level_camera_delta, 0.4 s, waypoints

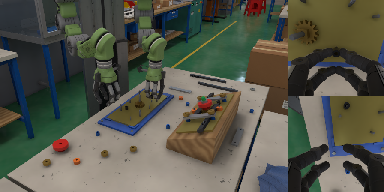R -152 498 943, 0 100 1, 83 0 -56, 26, tips 18 -21 146, 18 21 147, -18 21 147, -18 -21 147. L 53 544 1068, 1 100 1, 50 -1 87, 8, tips 18 12 146, 18 -12 146, -18 -6 144, -18 6 144. Base. Camera 598, 0 45 89, 100 0 0

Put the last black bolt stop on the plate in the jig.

R500500500t500500500i500500500m500500500r500500500 L502501500500500500492t500489495i500517493m500510496r500490495 B500500500
